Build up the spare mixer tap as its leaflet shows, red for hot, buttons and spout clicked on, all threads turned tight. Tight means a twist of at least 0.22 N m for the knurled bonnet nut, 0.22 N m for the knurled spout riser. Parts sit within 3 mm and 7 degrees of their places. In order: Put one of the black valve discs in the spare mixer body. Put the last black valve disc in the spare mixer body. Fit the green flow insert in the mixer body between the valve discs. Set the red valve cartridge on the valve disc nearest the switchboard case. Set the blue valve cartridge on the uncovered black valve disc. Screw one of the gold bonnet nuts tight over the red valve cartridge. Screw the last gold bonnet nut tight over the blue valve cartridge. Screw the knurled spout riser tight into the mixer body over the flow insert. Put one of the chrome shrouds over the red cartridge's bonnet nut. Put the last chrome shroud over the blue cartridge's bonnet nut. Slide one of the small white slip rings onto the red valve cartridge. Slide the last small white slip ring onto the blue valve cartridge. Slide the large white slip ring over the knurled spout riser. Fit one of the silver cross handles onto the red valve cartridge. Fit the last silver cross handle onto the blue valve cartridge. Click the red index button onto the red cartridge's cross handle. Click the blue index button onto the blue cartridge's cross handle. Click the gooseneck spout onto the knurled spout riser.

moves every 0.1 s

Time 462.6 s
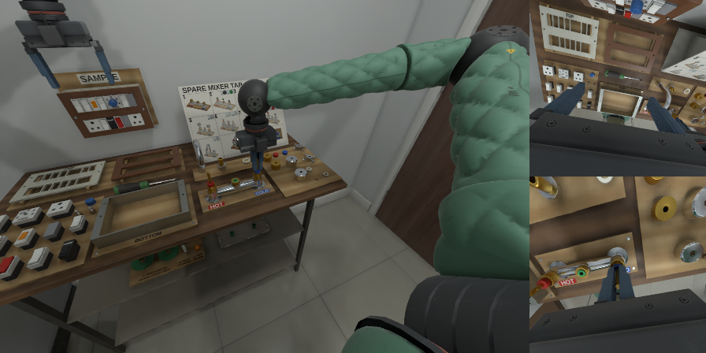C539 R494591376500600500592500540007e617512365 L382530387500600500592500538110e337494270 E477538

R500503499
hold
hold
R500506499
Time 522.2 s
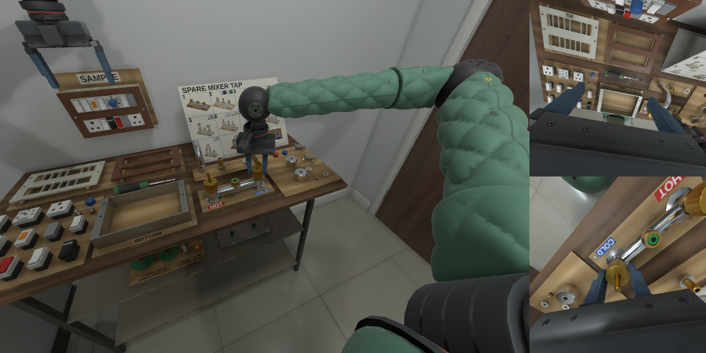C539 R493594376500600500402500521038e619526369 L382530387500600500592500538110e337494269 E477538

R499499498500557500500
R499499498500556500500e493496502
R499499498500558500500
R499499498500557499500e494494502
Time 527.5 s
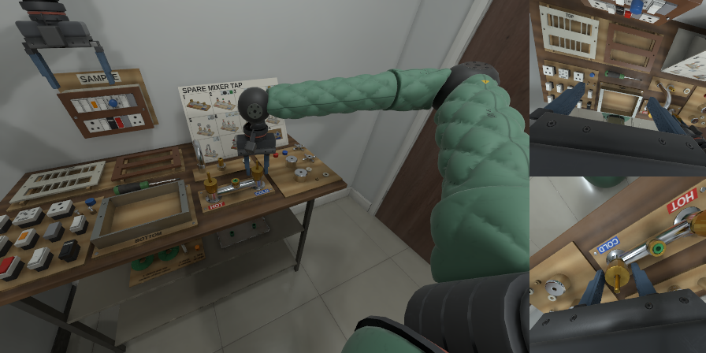C539 R493595376500600500402500479048e619528369 L382530387500600500592500538110e337494269 E477538

R500498499500443501500e497505502
R500498499500443501500
R500498498500444500500
R500499498500448500500e495507504
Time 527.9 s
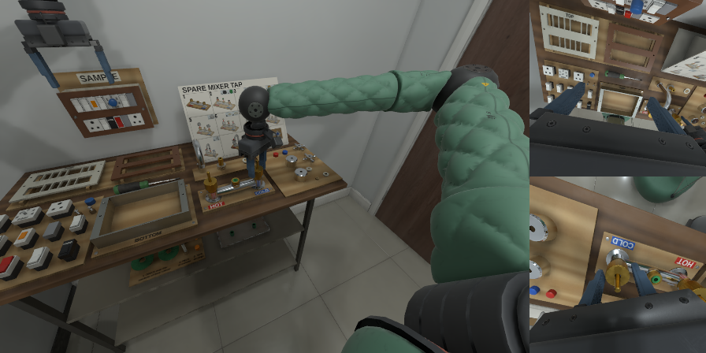C539 R493594376500600500449500414048e619530369 L382530387500600500592500538110e337494270 E477538

R499499499500466500500
hold
R500499499500498500500
R500498499500500500479
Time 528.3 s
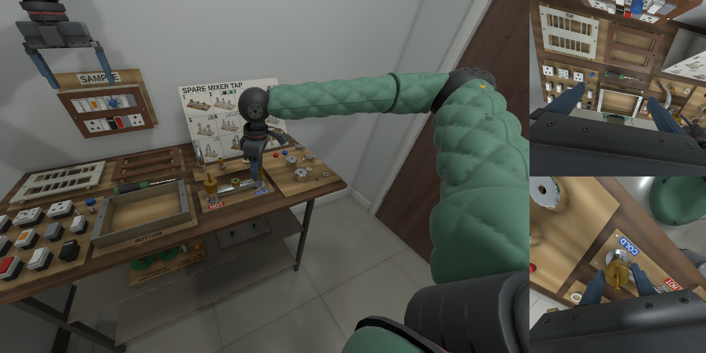C539 R493595376500600500478500403048e619531369 L382531387500600500592500538110e337494270 E477538

hold
hold
hold
R500499498500504500500
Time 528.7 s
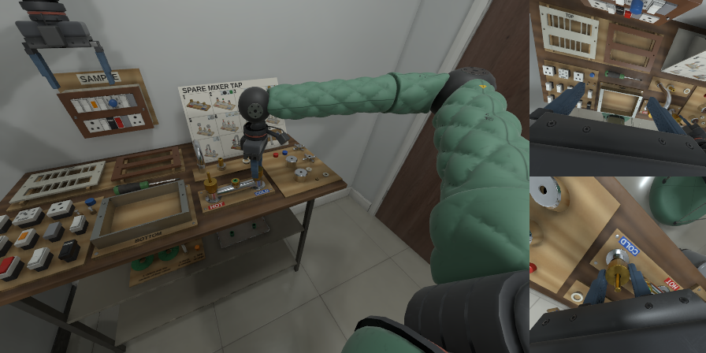C539 R493595376500600500477500403038e619531369 L382531387500600500592500538110e337494269 E477538

R500499498500523500500
R500499498500544500500e494498502
R500499498500555500500
R500499498500557500500e495494501
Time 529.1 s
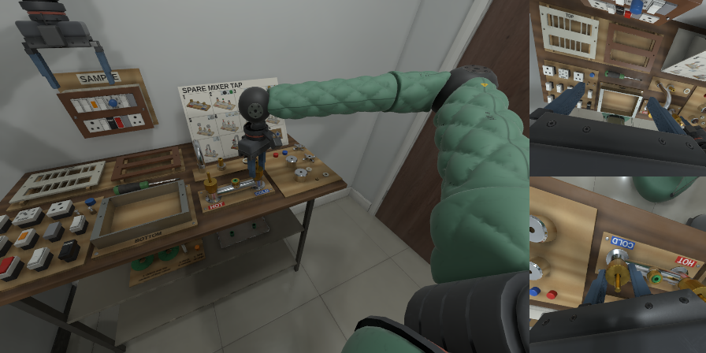C539 R493595376500600500432500427038e619530369 L382530387500600500592500538110e337494269 E477538

R500499498500557499500
R500499498500556499500
R499499498500557500500e495496502
R499499498501559500500
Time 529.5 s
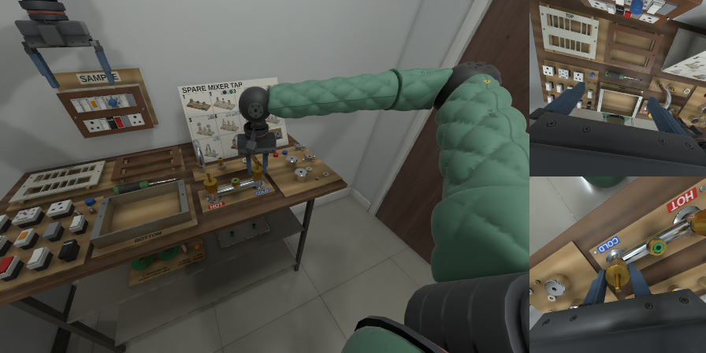C539 R493594376500600500400500499038e619527369 L382530387500600500592500538110e337494269 E477538

R499499498500559499500e495494502
R499499498500558499500
R499499498500557500500e494496502
R499499498500558500500
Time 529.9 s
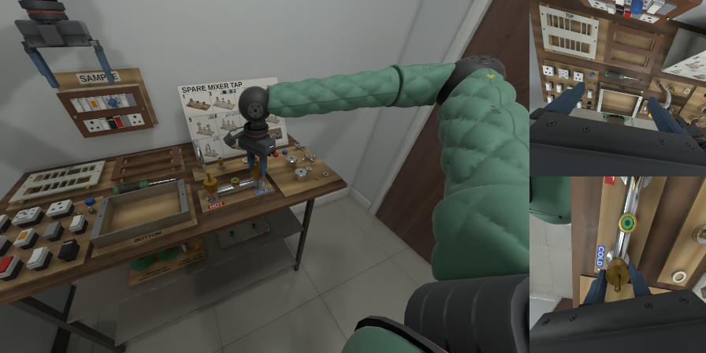C539 R494594376500600500433500574038e619524368 L382530387500600500592500538110e337494269 E477538

R499499498500557500500e494495502
R499499498500556500500
R499499498500557500500e494495502
R499499498500556500500
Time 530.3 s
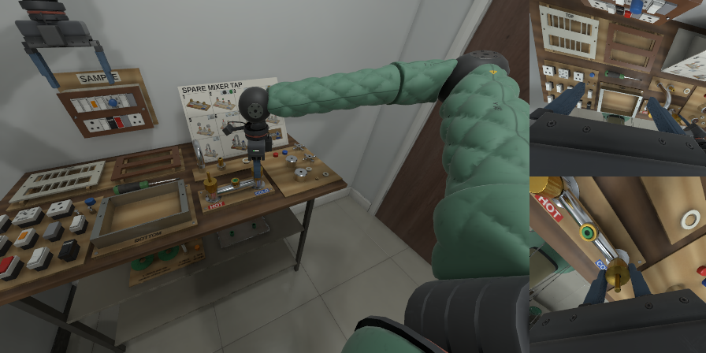C539 R494595376500600500509500600038e618522368 L382530387500600500592500538110e337494270 E477538

R499499498500557500500e494494502
R499499498500556500500
R499499498500558500500e492495502
R499499499500558500500
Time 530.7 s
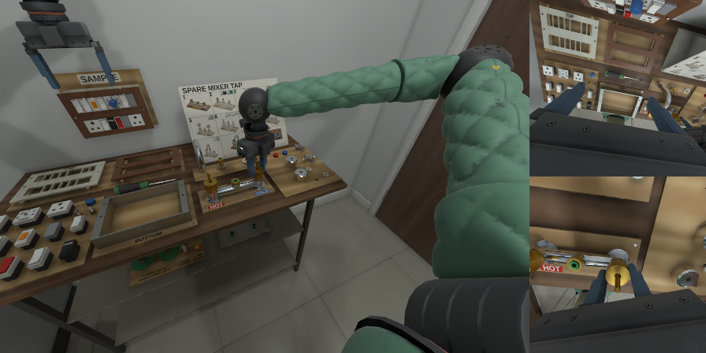C539 R494595376500600500580500560038e618519367 L382531387500600500592500538110e337494270 E477538

R499499499500557500500e495493501
R499499499500558500500
R499499499500557500500e494492501
R499499499500556500500
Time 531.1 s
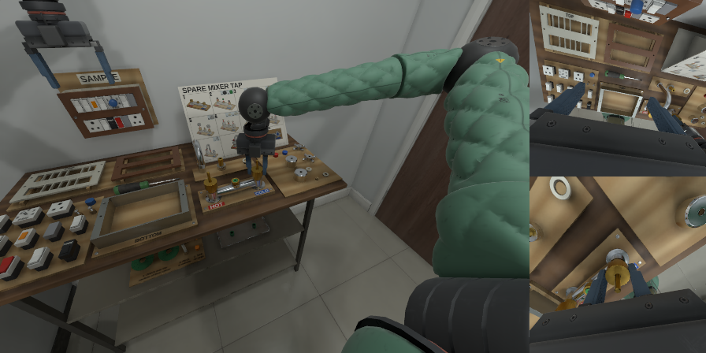C539 R493595376500600500598500482038e617516367 L382530387500600500592500538110e337494270 E477538

R499499499500557500500
R499499499500556500500e492495502
R500499499500556500500
R500499499500554499500e493491501
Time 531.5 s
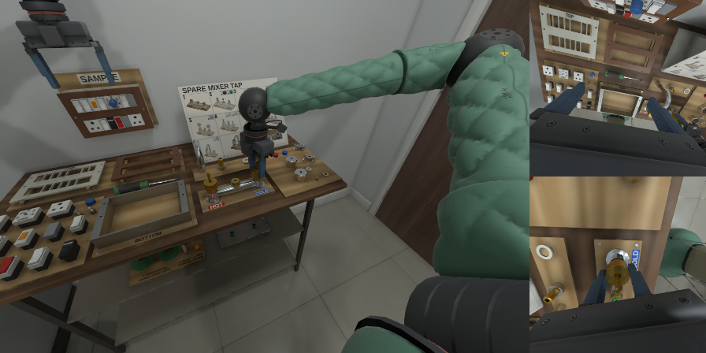C539 R493595376500600500554500416038e617513366 L382530387500600500592500538110e337494270 E477538

R500499499500534499500
R500499498500513499500
R500499498500502500500
hold
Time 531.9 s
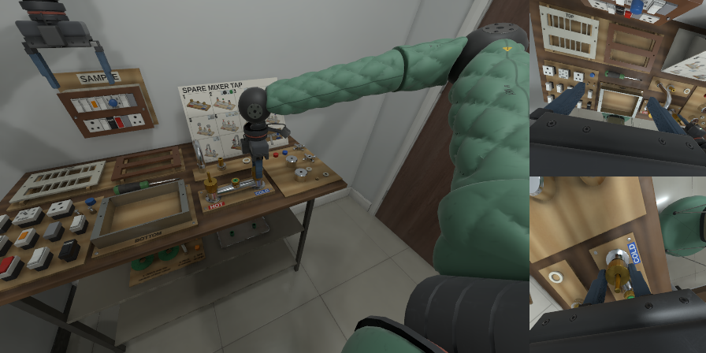C539 R493595376500600500526500403038e616511366 L382530387500600500592500538110e337494270 E477538

R500499498500500500510
hold
hold
hold
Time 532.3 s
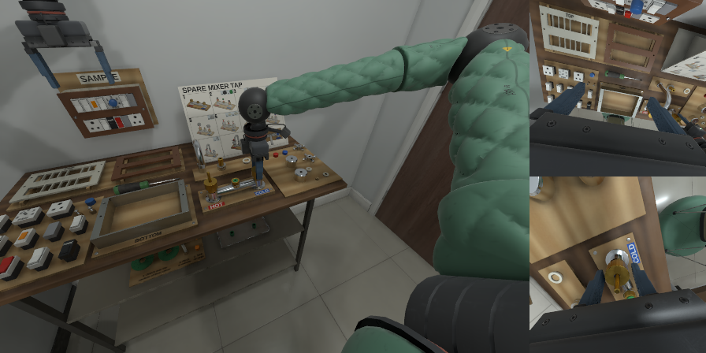C539 R494595376500600500526500403048e616511366 L382530387500600500592500538110e337494270 E477538

R500498499500496500500
R499498499500477500500
R499499499500456500500e496508505
R500499499500445500500
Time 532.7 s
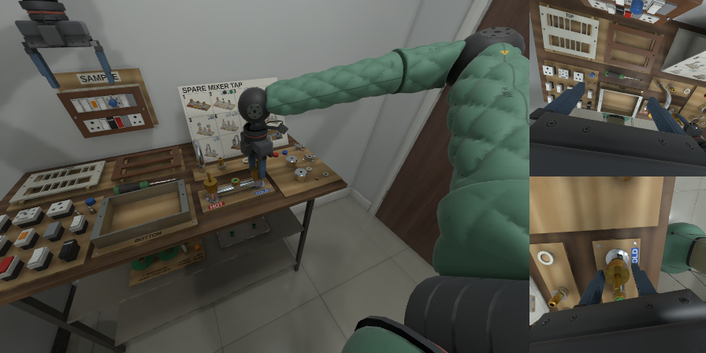C539 R493595376500600500564500423048e617513366 L382530387500600500592500538110e337494270 E477538

R500498499500443500500e497510505
R500498499500444500500
R500499499500443500500e497509505
R500499499500444500500
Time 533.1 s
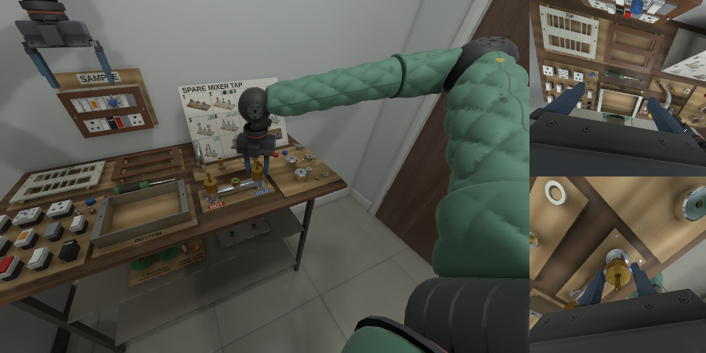C539 R493595376500600500600500494048e617516367 L382530387500600500592500538110e337494270 E477538

R500498499500444500500e497508504
R500499499500443500500
R500498499500443500500e496508504
R500499499500443500500
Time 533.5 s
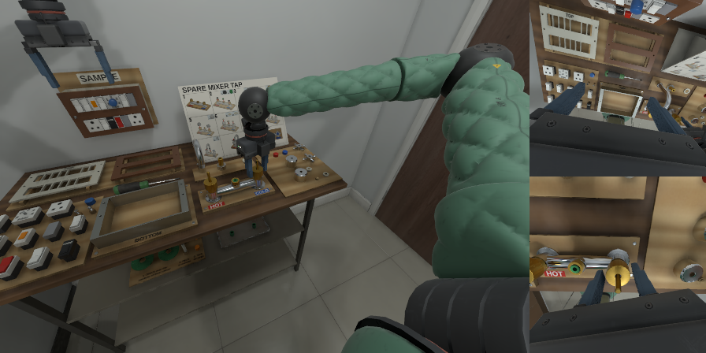C539 R493595376500600500572500570048e618519367 L382530387500600500592500538110e337494269 E477538

R500499498500443500500e496507504
R499499498500444500500
R499498499500444500500e495508505
R500499499500444500500
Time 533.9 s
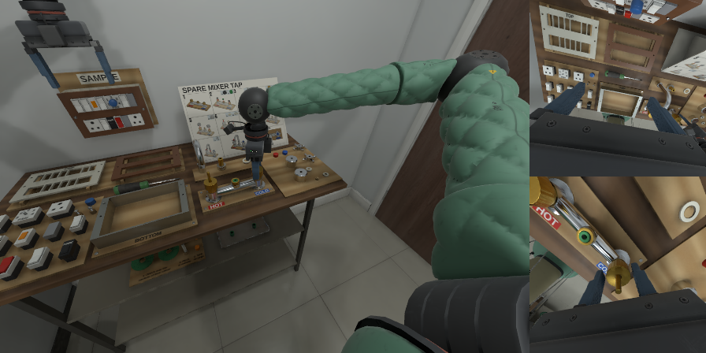C539 R493595376500600500498500600048e618522368 L382530387500600500592500538110e337494270 E477538

R500498499500442500500e496507504
R500499499500443500500
R500498499500443500500e496505503
R500499499500443500500
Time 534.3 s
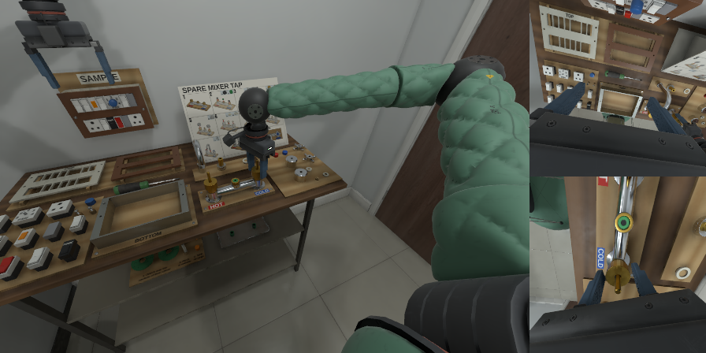C539 R494595376500600500425500566048e619525368 L382530387500600500592500538110e337494269 E477538

R499498499500444500500e496506504
R499499499500442500500
R500498499500444500500e496507504
R500499498500444500500
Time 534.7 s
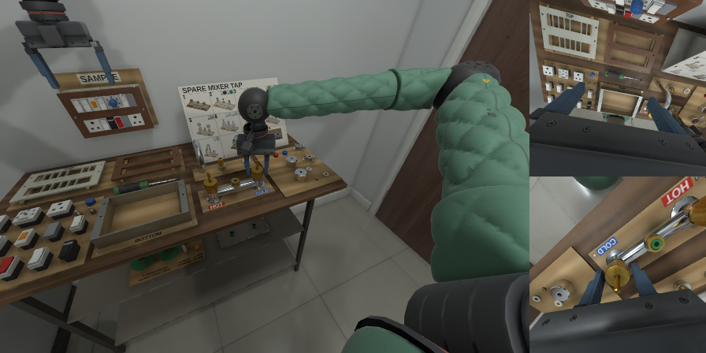C539 R493595376500600500401500489048e619527369 L382531387500600500592500538110e337494269 E477538

R500498498500443500500e497506503
R500499498500444500500
R500498499500443500500e497506503
R500499499500444500500
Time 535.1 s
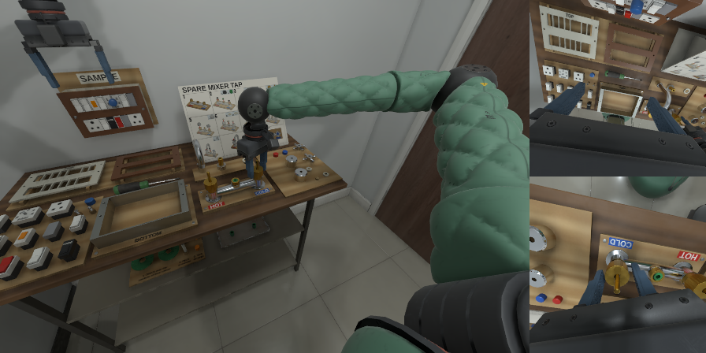C539 R493595376500600500440500420048e619529369 L382530387500600500592500538110e337494269 E477538

R500499499500446500500e497505503
R500499499500465500500
hold
R499498499500498500500
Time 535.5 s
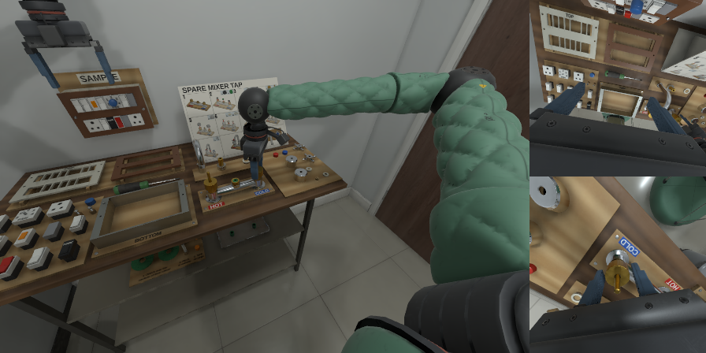C539 R493595376500600500477500403048e619530369 L382530387500600500592500538110e337494270 E477538

R499498499500500500478
hold
hold
R500499498
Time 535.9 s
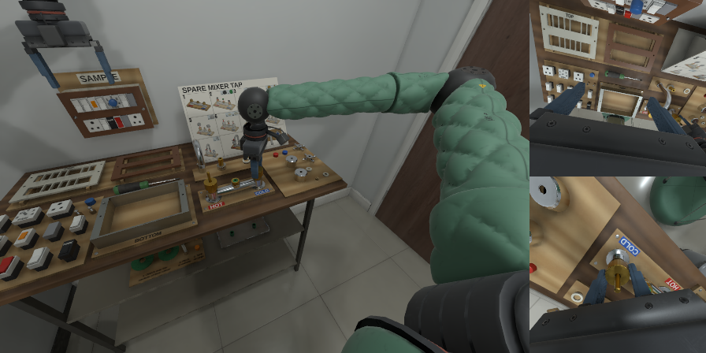C539 R493595376500600500477500403039e619530369 L382530387500600500592500538110e337494269 E477538

R500499498500504500500
R500499498500523500500
R500499498500544500500e496498502
R500499498500555500500
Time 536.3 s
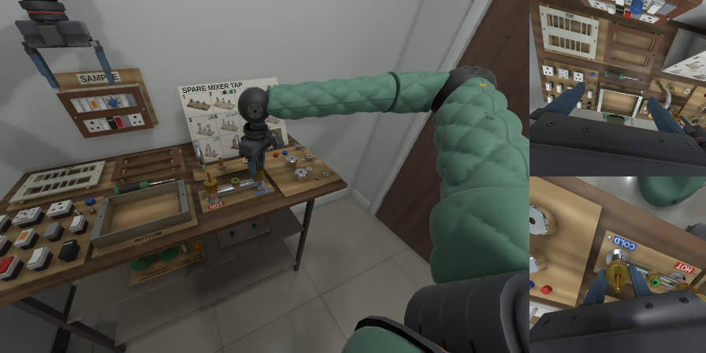C539 R493595376500600500440500420039e619530369 L382530387500600500592500538110e337494269 E477538

R500499498500556500500e497495501
R500499498500558500500
R500499498501559500500
R500499497501559500500e495496502
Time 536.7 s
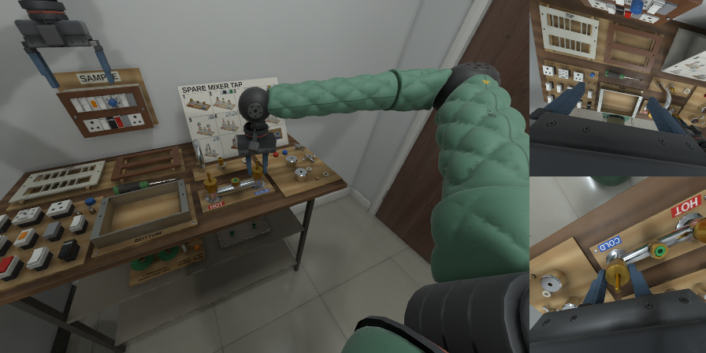C539 R494595376500600500400500491039e619528369 L382530387500600500592500538110e337494269 E477538

R499499497500557500500
R499499497500557500500e495495502
R499499497500556500500
R499499497500557500500e494496502
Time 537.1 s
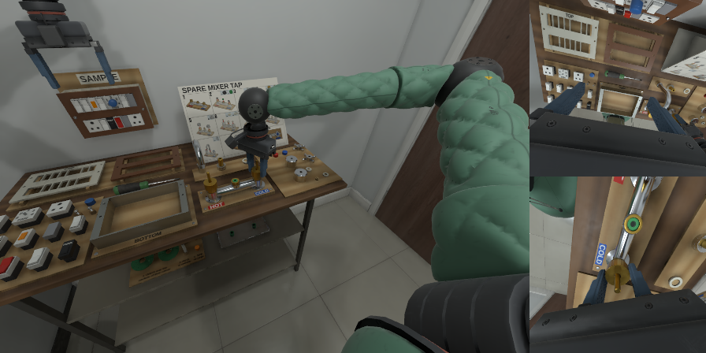C539 R494595376500600500425500566038e619526368 L382530387500600500592500538110e337494269 E477538

R499499498500557500500
R499499498500558500500e493495502
R499499498500558500500
R498499498500558500500e494494502
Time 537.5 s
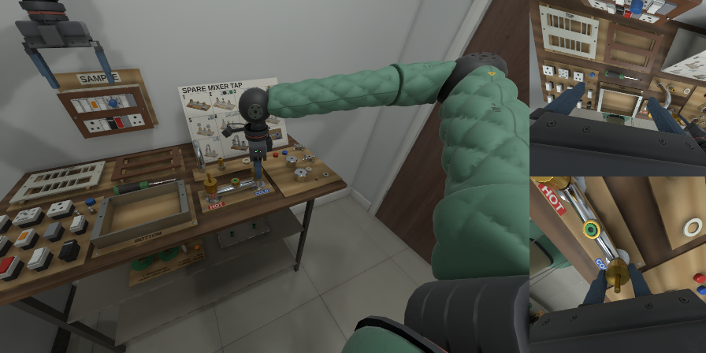C539 R494595376500600500499500600038e619523368 L382530387500600500592500538110e337494270 E477538

R498499498500557500500
R498499498500558500500e493495502
R498499498501558500500
R499499499501557500500e495493501
